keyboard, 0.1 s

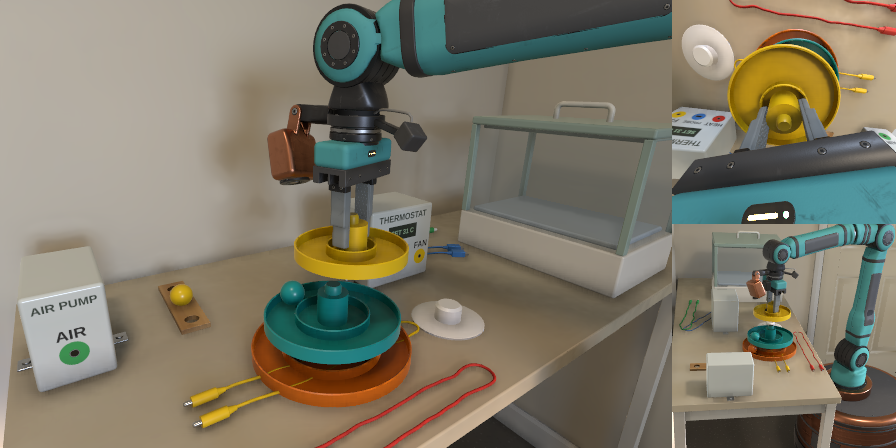R 25 175 506, 0 100 0, -56 0 -83, 41. Camera 349, 1 31 95, 100 -3 0

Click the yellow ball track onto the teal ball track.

> a3 f10 s1 x40
